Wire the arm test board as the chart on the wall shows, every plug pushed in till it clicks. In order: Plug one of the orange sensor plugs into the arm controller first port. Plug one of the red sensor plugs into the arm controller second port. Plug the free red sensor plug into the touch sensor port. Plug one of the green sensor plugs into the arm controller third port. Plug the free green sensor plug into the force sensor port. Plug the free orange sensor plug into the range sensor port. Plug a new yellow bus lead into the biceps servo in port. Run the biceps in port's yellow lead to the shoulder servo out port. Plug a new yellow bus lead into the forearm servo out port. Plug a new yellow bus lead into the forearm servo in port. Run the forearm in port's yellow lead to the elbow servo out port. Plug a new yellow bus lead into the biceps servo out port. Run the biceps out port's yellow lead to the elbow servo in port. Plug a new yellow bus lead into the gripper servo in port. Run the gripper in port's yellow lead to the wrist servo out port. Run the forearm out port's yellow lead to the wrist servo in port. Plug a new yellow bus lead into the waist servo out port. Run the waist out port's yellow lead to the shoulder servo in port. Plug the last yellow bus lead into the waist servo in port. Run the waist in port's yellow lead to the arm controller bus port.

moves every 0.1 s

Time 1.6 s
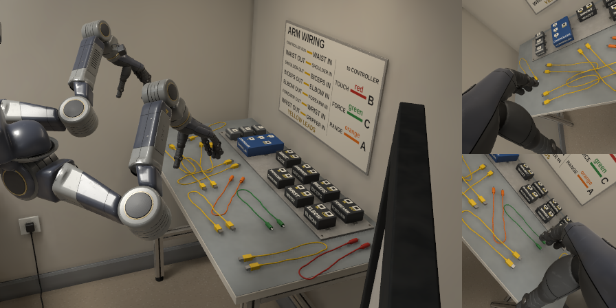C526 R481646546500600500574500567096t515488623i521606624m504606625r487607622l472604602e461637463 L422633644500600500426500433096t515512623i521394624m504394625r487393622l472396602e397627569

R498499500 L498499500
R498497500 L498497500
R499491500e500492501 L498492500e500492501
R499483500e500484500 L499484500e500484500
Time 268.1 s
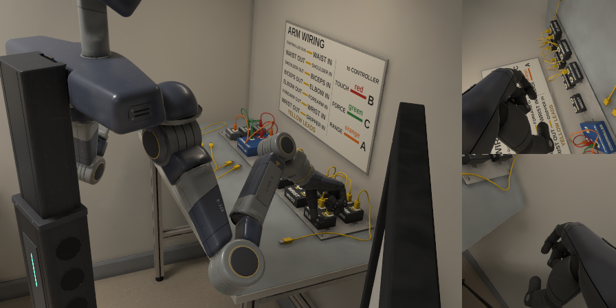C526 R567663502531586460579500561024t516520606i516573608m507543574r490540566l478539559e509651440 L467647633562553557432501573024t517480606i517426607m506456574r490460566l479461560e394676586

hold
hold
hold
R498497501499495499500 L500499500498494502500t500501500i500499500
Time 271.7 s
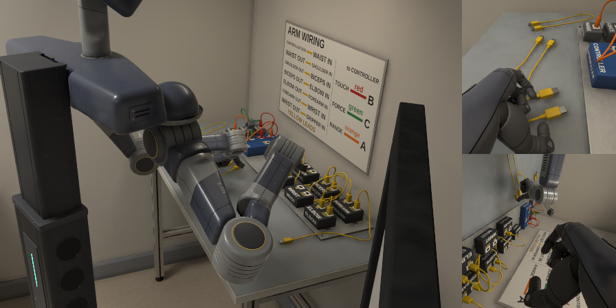C526 R547647546563553557433500574024t516520606i516573608m507543574r490540566l478539559e511631427 L508703653535584541576500435025t517481606i517426607m506456574r490460566l479461560e437666588

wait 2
R499499500
L498499501
R498499500 L498499502
hold
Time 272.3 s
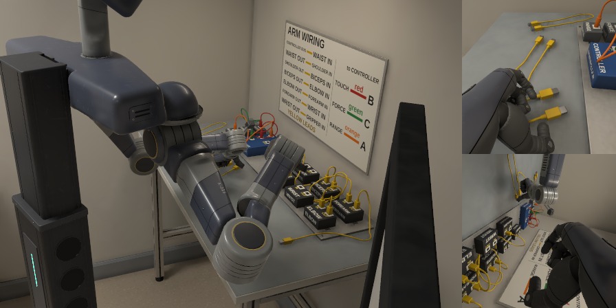C526 R547647546563553557433500574024t516520606i516573608m507543574r490540566l478539559e511631427 L508703653535584541576500434025t517481606i517426607m506456574r490460566l479461560e437666589

hold
hold
L498507501t500496500i500505500
L499514502
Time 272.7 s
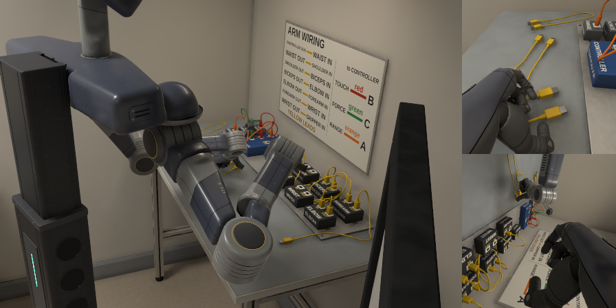C526 R547647546563553557433500574024t516520606i516573608m507543574r490540566l478539559e511631427 L508705654535584541575500434022t517479606i517428607m506456574r490460566l479461560e437666589

L499515503i500505500
L501512503500501499500i500505500
L503508505t500499500i500505500
L504503507t501497500i501505500
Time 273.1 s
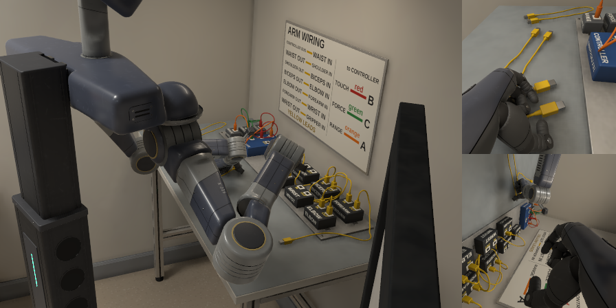C526 R547647546563553557433500574024t516520606i516573608m507543574r490540566l478539559e511631427 L510710656536584541575500434016t517477606i517434608m506456574r490460566l479461560e438666589

L505501507t501496500i501505500
L505501506t501496500i501505500
L503499504t500496500i500505500
Lt500496500i500505500
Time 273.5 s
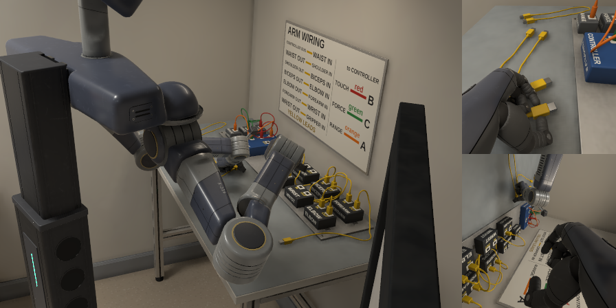C526 R547647546563553557433500574024t516520606i516573608m507543574r490540566l478539559e511631427 L512710658536584541575500434009t517472606i518440608m506456574r490460566l479461560e441663590

Lt500496500i500505500
Lt500496500i501505500
Lt500499499i500502498
Lt501494497i502506496m500500498r500499498l500500498
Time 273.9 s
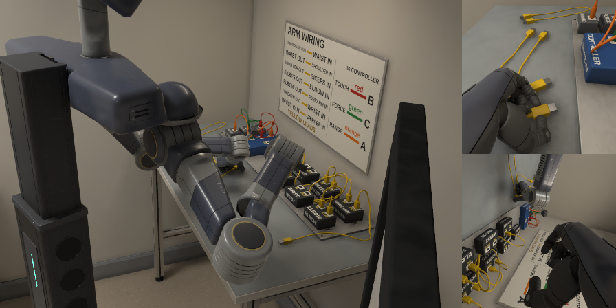C526 R547647546563553557433500574024t516520606i516573608m507543574r490540566l478539559e511631427 L512710658536584541575500434005t517470606i518442608m506456574r490460566l479461560e441663590

Lt501489494i502511492m500500497r500500497
Lt501488495i502512493m500500497r500500497l501500497
L498497500t501488494i503514492m500500497r500500497
L498491499m500500497r500500497l501499497
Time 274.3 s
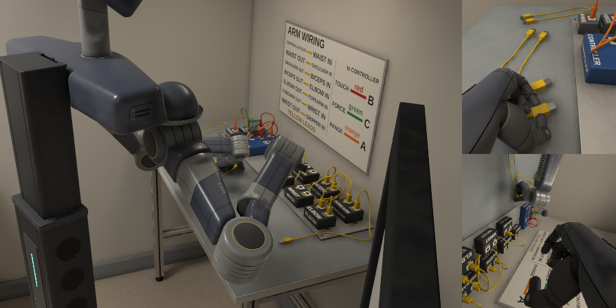C526 R547647546563553557433500574024t516520606i516573608m507543574r490540566l478539559e511631427 L511709658536584541575500434004t518468607i518441608m506456570r490460562l479461556e441663590

L499483498i503515492m500500497r500500497
L498476495500502501500m500500497r500500497l500500498e497500504
L498470492500506503500m500500497r500500497l500500498e493503504
L497466488499513507500
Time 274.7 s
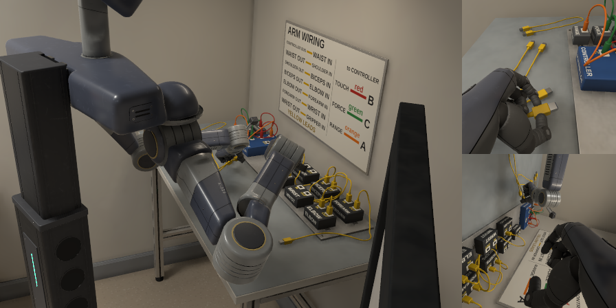C526 R547647546563553557433500574024t516520606i516573608m507543574r490540566l478539559e511631427 L511698655536585538570502429004t518468607i519442609m506456566r491460559l479460553e439664591

L497463484499519510500t500488493m500500497r500499498l500499498
L498462482500523511500
L498463480501524512500
L497464478502524513500m500499499r499499499l500499499
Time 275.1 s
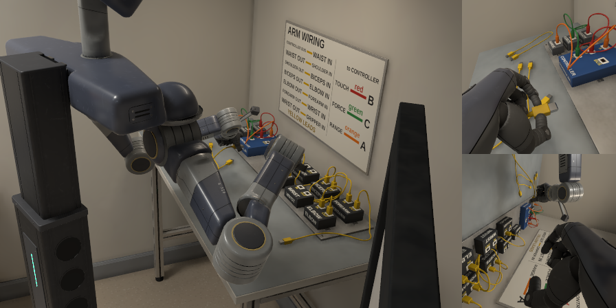C526 R547647546563553557433500574024t516520606i516573608m507543574r490540566l478539559e511631427 L510682646531591527540513409004t518468607i519442609m506456564r491459557l479459552e434667591

L497465476503525513500
L497466476505525512500
L497467475506525512500i502515490r500498499
L497467474507524511500
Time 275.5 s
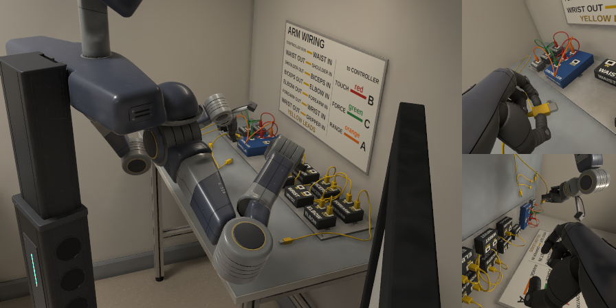C526 R547647546563553557433500574024t516520606i516573608m507543574r490540566l478539559e511631427 L509667634524594524500524403004t518468607i519442609m506455563r490458556l478459551e431668592

L497466474509524510500
L497467473510524509500
L497467473510524508500e498497508
L496466474511524507500e498495510
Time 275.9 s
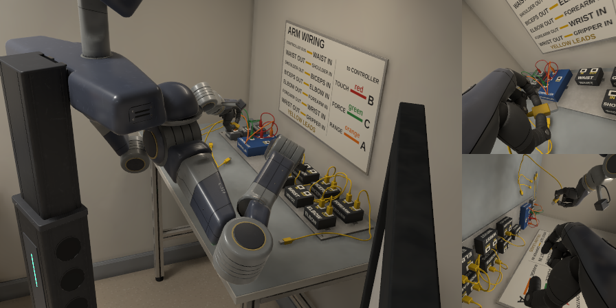C526 R547647546563553557433500574024t516520606i516573608m507543574r490540566l478539559e511631427 L508652623521593530462537415004t518468607i519442609m506455563r490457556l478459551e430668594

L495466474512524506500e500496509
L495465473512523504500e501496508
L496464473512523502500e502494509
L495464473513523501500e502493510
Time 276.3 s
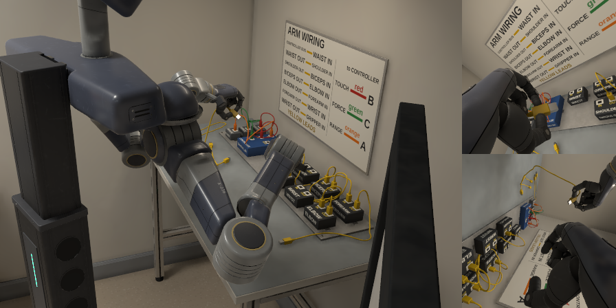C526 R547647546563553557433500574024t516520606i516573608m507543574r490540566l478539559e511631427 L506636611529587539434548443004t518468607i519442609m506455563r490457556l478459551e430665598

L495464474513523499500e503492511
L494463475512522496500
L494462476512521493500
L494462478512520491500
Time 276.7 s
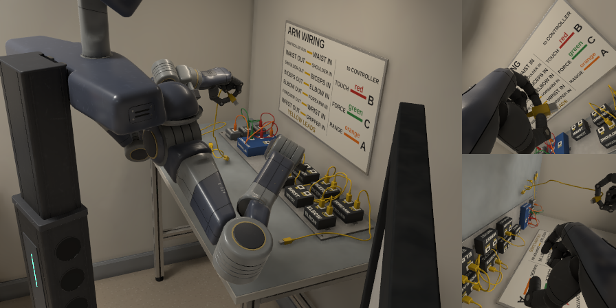C526 R547647546563553557433500574024t516520606i516573608m507543574r490540566l478539559e511631427 L505619600549576542424562478004t518468607i519442609m506455563r490457556l478459551e431662602

L494461479511520488500
L493460480509519486500
L494458482507518487500
L495455484506518492500e507475525
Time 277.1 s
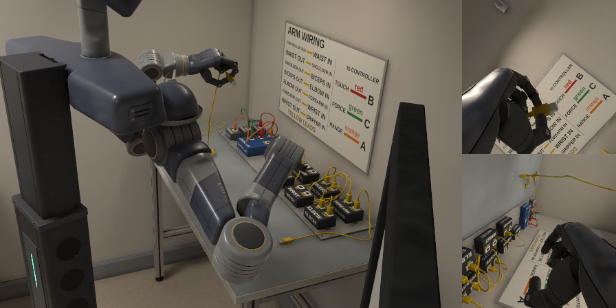C526 R547647546563553557433500574024t516520606i516573608m507543574r490540566l478539559e511631427 L504601591573559534435576507004t518468607i519442609m506455563r490457556l478459551e431659607

L496453486506518496500
L497454488505516497500
L497457490504513498500
L497461493503511499500
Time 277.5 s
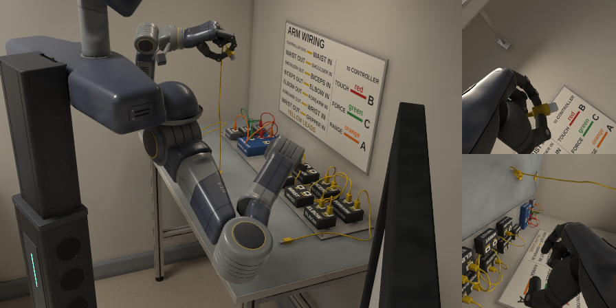C526 R547647546563553557433500574024t516520606i516573608m507543574r490540566l478539559e511631427 L503581586581555521441576527004t518468607i519442609m506455563r490457556l478459551e437642618

R498499500 L497466496502509498500
L497472498502506498500
L498479500502504499500
L498488500
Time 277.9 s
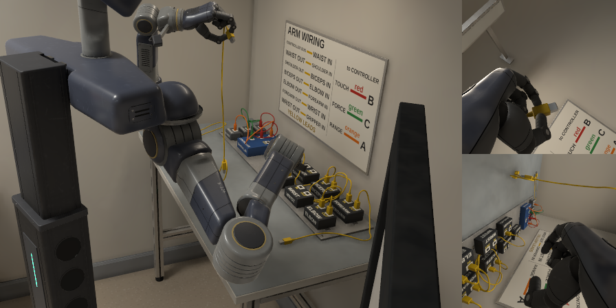C526 R547647546563553557433500574024t516520606i516573608m507543574r490540566l478539559e511631427 L503570585583553515445576534004t518468607i519442609m506455563r490457556l478459551e441631622

L498496500500501499500
hold
hold
hold
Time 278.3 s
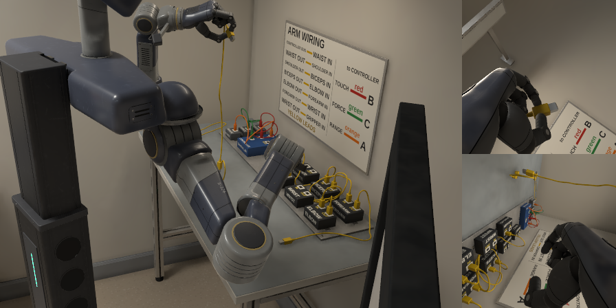C526 R547647546563553557433500574024t516520606i516573608m507543574r490540566l478539559e511631427 L503569585584553515446577534004t518468607i519442609m506455563r490457556l478459551e441631622

hold
hold
hold
hold
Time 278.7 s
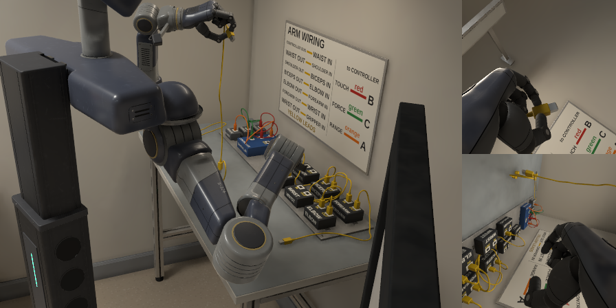C526 R547647546563553557433500574024t516520606i516573608m507543574r490540566l478539559e511631427 L503569585584552515446577534004t518468607i519442609m506455563r490457556l478459551e441631622

hold
hold
hold
Lt501488494
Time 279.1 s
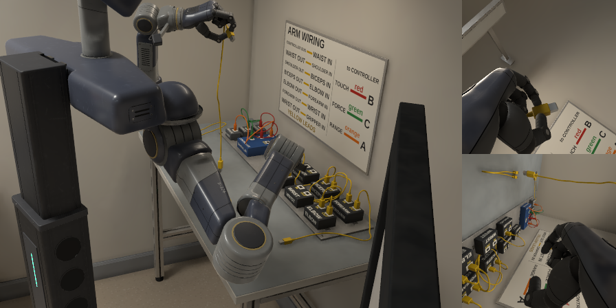C526 R547647546563553557433500574024t516520606i516573608m507543574r490540566l478539559e511631427 L503569585584552515446577534004t518468607i519442609m506455563r490457556l478459551e441631622

hold
hold
hold
hold
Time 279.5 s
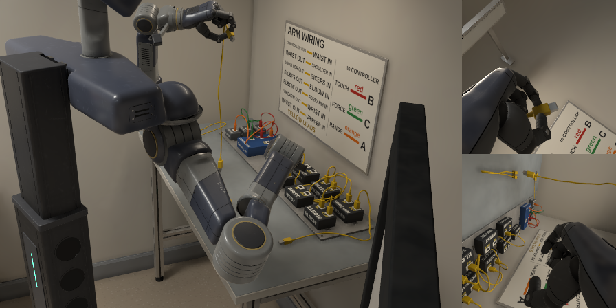C526 R547647546563553557433500574024t516520606i516573608m507543574r490540566l478539559e511631427 L503569585584552515446577534004t518468607i519442609m506455563r490457556l478459551e441631622

hold
hold
hold
hold
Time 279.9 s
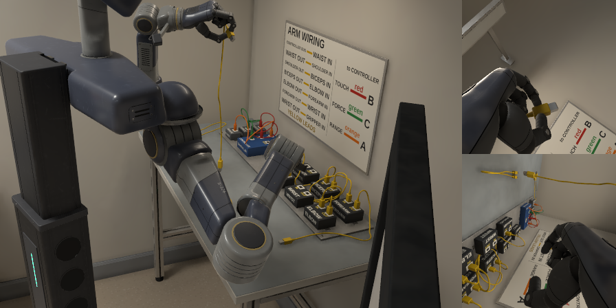C526 R547647546563553557433500574024t516520606i516573608m507543574r490540566l478539559e511631427 L503569585584552515446577534004t518468607i519442609m506455563r490457556l478459551e441631622

hold
hold
hold
hold
hold
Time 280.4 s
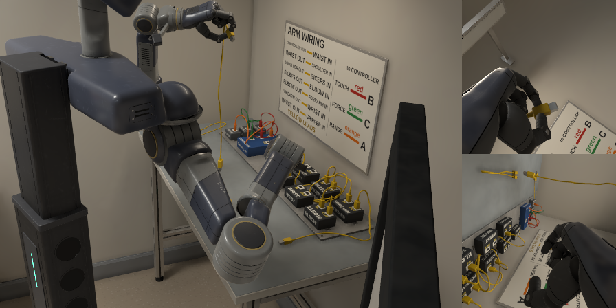C526 R547647546563553557433500574024t516520606i516573608m507543574r490540566l478539559e511631427 L503569585584552515446577534004t518468607i519442609m506455563r490457556l478459551e441631622

hold
hold
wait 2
B501501498
B504506488
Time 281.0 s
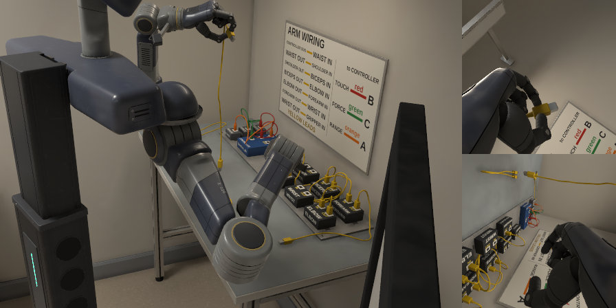C526 R547647546563553557433500574024t516520606i516573608m507543574r490540566l478539559e511631427 L504569585584552514446577535004t518468607i519442609m506455563r490457556l478459551e441631622

B510515472
B516523456
B521529445
B524532438
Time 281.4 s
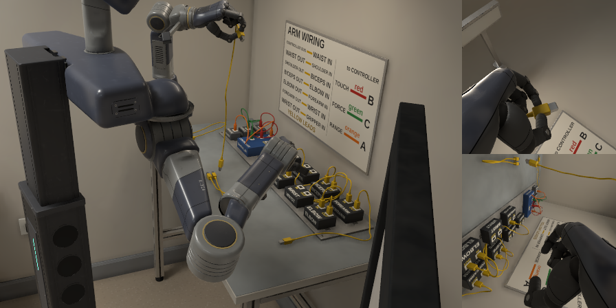C526 R549647541571553547444500583024t516520606i516573608m507543574r490540566l478539559e499631428 L512569586585552502452577542004t518468607i519442609m506455563r490457556l478459551e453631630

B525533435
B524531438
B520526447
B515520461
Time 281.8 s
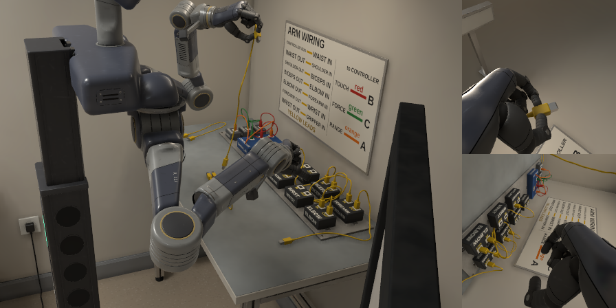C526 R552647535578553534460500592024t516520606i516573608m507543574r490540566l478539559e481631432 L523570586584553487460577550004t518468607i519442609m506455563r490457556l478459551e474631639

B509512477
hold
hold
hold
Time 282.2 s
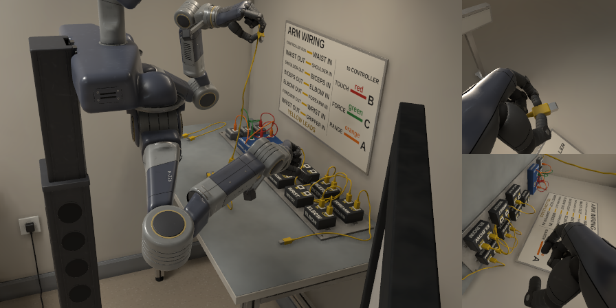C526 R552647533579553532462500593024t516520606i516573608m507543574r490540566l478539559e477631434 L524569585584552485461577551004t518468607i519442609m506455563r490457556l478459551e479630641

L499500499
hold
hold
hold
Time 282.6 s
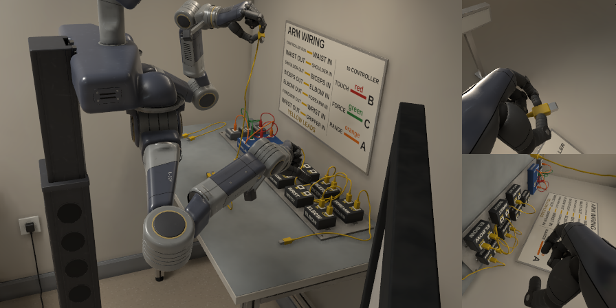C526 R552647533579553532462500593024t516520606i516573608m507543574r490540566l478539559e477631434 L524570585584552485461577551004t518468607i519442609m506455563r490457556l478459551e479631641

hold
hold
hold
hold
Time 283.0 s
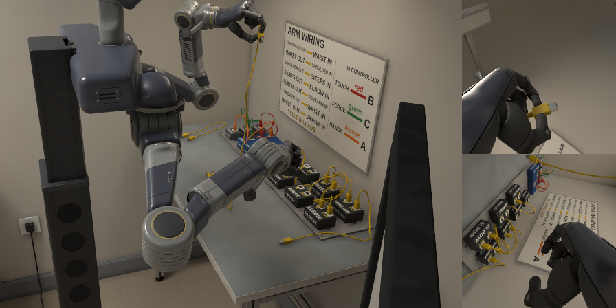C526 R552647533579553532462500593024t516520606i516573608m507543574r490540566l478539559e477631434 L524570585584552485461577551004t518468607i519442609m506455563r490457556l478459551e479631641

hold
hold
L497505495
L495511488
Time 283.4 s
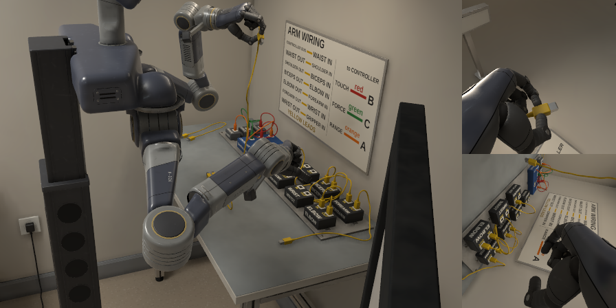C526 R552647533579553532462500593024t516520606i516573608m507543574r490540566l478539559e477631434 L524571583584552485461577551004t518468607i519442609m506455563r490457556l478459551e479631641

L493518481501501499500
L493526477
L495537477
L497546478501501499500
